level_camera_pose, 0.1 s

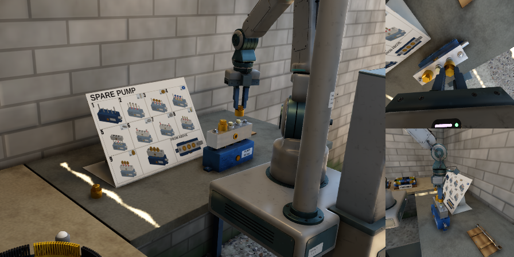R 179 381 1357, 0 100 0, 96 0 28, 19. Base. Camera 587, 1 33 94, 100 -4 0
R545595589500600500596500528019 B500500500

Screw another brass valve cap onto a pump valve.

R544597590500600500596500528011
